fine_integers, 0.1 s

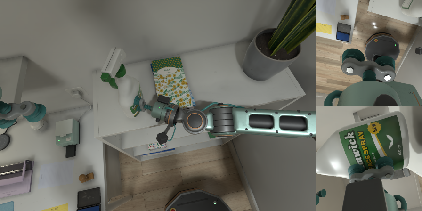R 628 186 1147, 54 84 -5, -2 -4 -100, 0. L 531 349 1383, 0 0 -100, 0 -100 0, 40. Camera 395 131 1620, 41 -2 -91, -19 -98 -6
62804,18579,114735,-15732,4557,-4382,0,53104,34903,138260,-31410,9,27,4000

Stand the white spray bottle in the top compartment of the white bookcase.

57188,18769,115076,-15695,4243,-4137,0,52952,34883,138328,-31417,7,1,4000
